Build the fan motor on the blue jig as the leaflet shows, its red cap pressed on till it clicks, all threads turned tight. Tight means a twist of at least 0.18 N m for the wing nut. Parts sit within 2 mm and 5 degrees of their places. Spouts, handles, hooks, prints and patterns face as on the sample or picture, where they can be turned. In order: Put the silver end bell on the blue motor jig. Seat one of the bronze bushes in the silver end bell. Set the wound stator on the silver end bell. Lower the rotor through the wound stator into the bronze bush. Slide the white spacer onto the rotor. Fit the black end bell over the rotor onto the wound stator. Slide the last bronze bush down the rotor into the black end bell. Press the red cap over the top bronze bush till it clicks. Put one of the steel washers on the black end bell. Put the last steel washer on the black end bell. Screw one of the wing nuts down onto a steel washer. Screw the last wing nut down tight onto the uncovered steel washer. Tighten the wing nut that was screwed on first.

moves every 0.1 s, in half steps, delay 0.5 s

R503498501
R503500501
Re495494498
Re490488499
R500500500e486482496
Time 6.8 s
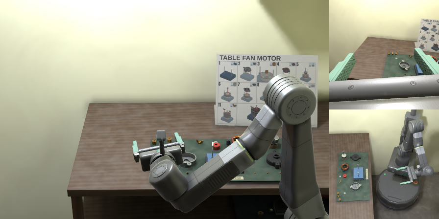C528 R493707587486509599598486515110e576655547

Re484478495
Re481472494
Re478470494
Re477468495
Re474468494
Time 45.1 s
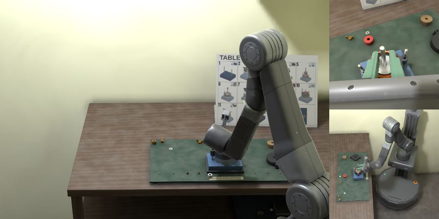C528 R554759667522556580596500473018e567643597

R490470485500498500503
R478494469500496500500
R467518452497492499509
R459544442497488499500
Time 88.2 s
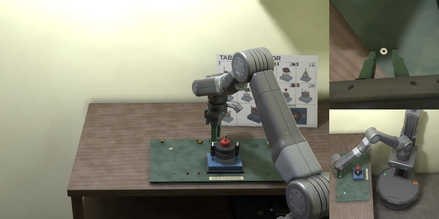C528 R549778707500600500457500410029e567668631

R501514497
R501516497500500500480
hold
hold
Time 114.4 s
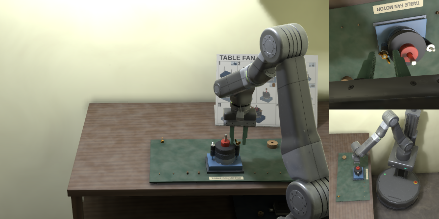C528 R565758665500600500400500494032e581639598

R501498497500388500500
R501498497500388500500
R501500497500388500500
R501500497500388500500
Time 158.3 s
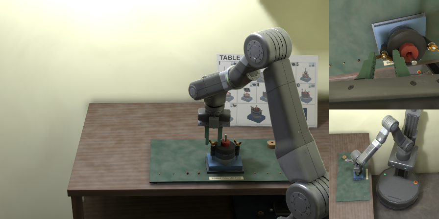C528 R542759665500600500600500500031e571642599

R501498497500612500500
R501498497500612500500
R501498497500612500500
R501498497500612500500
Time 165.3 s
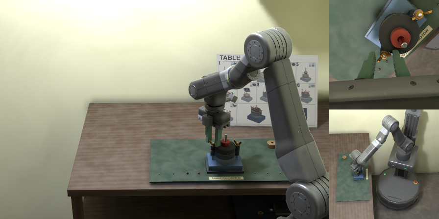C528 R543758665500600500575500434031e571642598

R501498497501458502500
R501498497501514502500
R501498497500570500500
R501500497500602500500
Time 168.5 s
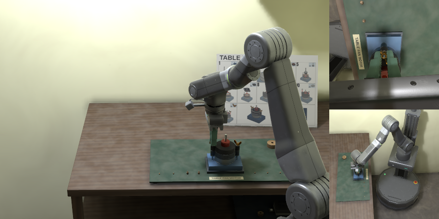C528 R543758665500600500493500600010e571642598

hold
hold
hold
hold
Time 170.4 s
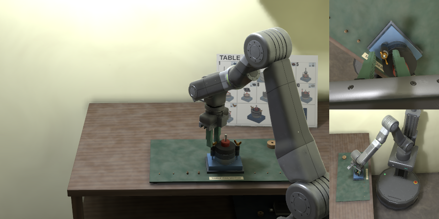C528 R542759665500600500566500575031e571642599

R501498497501396502500
R501498497500396500500
R501498497502396499500
R501498497502396499500
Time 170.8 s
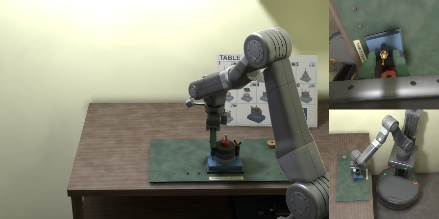C528 R543759665500600500504500600031e571642599

R501498497500396500500
R501500497499398498500
R501500497499398498500
R501498497500396500500
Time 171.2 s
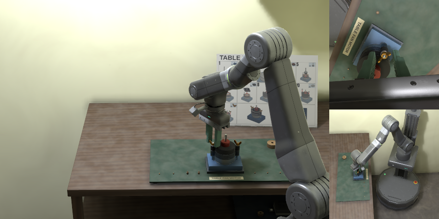C528 R542759665500600500433500574031e571642599

R501498497500396500500
R501498497500396500500
R501498497500412500500
R502498499500440500500
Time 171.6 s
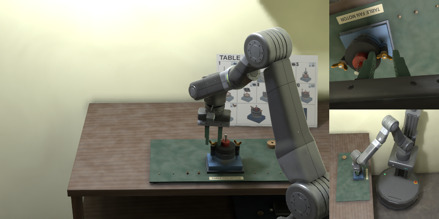C528 R542759665500600500400500506031e571642598

R502498499500458500500
R501498497500464500500
R501498497502466499500
R501498497502468499500
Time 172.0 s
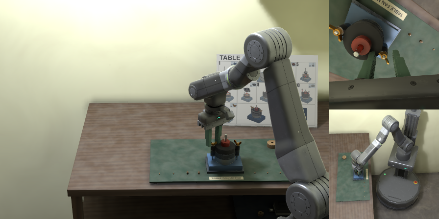C528 R542759665500600500424500435031e571642599

R501498497500474500469
hold
R501500497
hold
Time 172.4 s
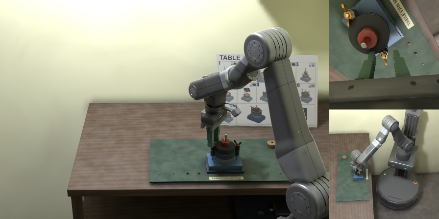C528 R543759665500600500449500414031e571642599

hold
R501502497
R501502497500508500500
R501502497500522500500
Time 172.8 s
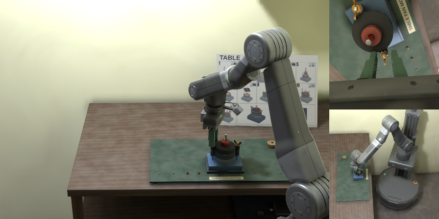C528 R543759665500600500463500407025e571642599

R501502497500534500500
R501502497500538500500
R501502497500538500500
R501502497501538502500
R501502497501554502500
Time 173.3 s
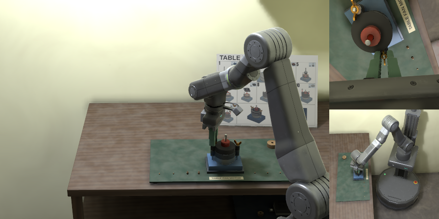C528 R542759665500600500458500409011e571642599

R501502497500584500500
R501502497500604500500
R501502497500610500500
R501502497500604500500
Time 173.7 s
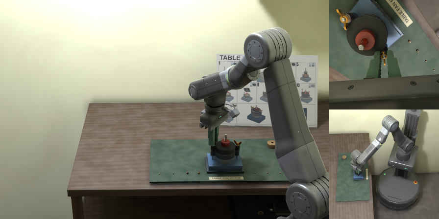C528 R542759665500600500436500424011e571642599

R501502497500590500500
R501502497500576500500
R501502497500566500500
R502502499500560500500
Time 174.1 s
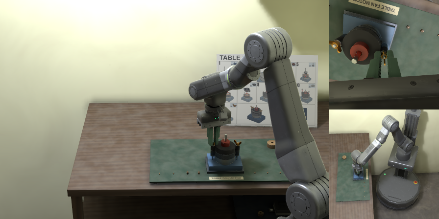C528 R542759665500600501403500476011e571642598

R502502499501556502500
R502502499501556502500
R501502497500558500500
R501502497500558500500
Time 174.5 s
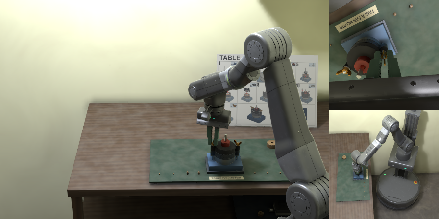C528 R542759665500600500407500538011e571642599

R501500497500556500500
R501500497500556500500
R501500497500558500500
R501500497500558500500
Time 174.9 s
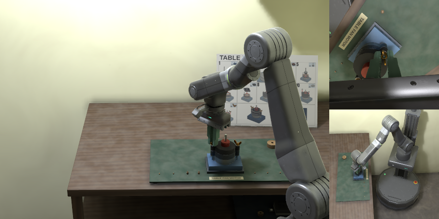C528 R542759665500600500431500572011e571642599

R501500497500556500500
R501500497500556500500
R501500497501556502500
R501500497501556502500
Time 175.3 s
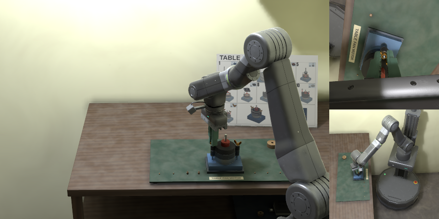C528 R542759665500600500466500594010e571642599

R501500497500558500500
R501500497500546500500
R501500497500524500500
hold
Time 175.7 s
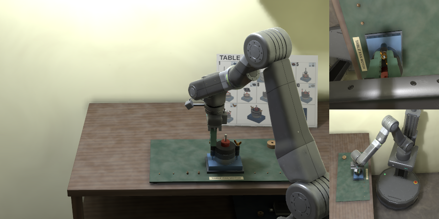C528 R542759665500600500506500600010e571642599

hold
R501500497500502500521
hold
hold
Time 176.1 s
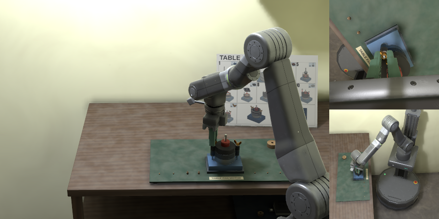C528 R542759665500600500540500592010e571642599

hold
hold
hold
R504482498500498500500
R504464498500494500500
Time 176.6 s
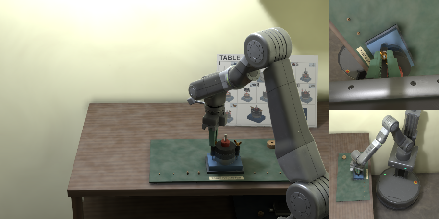C528 R542759665500600500541500591018e571642599

R507456496500474500500
R511456496500448500500
R517456498500424500500
R521458497500408500500
R526462497500400500500
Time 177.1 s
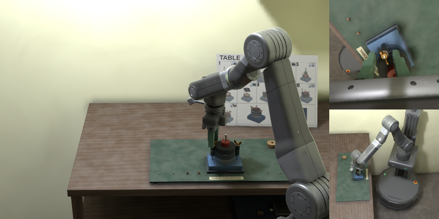C528 R542758665500600500541500591031e571642598

R530466497500398500500
R534470500500396500500
R538474498500396500500
R539482497500398500500
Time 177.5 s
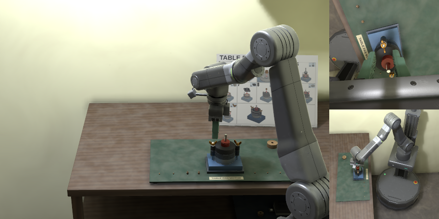C528 R545749665500600500506500600031e575639594

R542494498500398500500
R539510497500396500500
R535524497502396499500
R526534497502398499500
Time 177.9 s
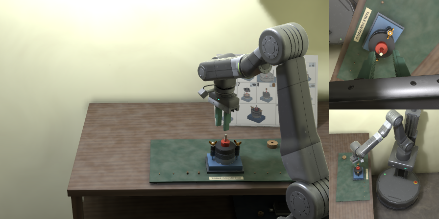C528 R551741665500600500436500577031e580636590

R518538499499398498500
R511540499499402498500
R508540498502410499500
R505544497503432501500
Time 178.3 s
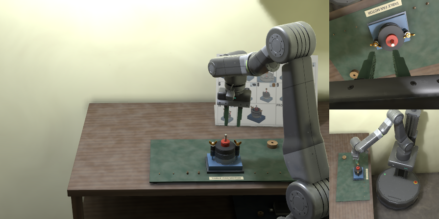C528 R560740665499600500401499510031e584635589

R503546496500454500500
R501538497500476500500
R501524497
R501510497
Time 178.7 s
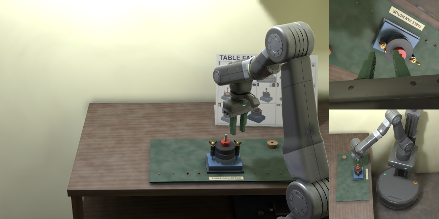C528 R564748665500600499420500440031e583636593

hold
hold
R499496498500500500469
R499496498499508498500
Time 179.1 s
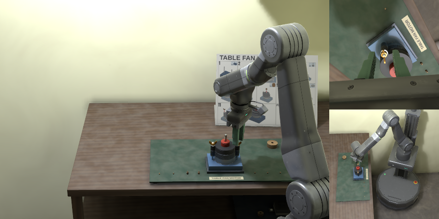C528 R564758665500600500448500414031e581638597

R499496498499544498500
R501498497500584500500
R501498497501602502500
R501498497500604500500
R501498497500606500500
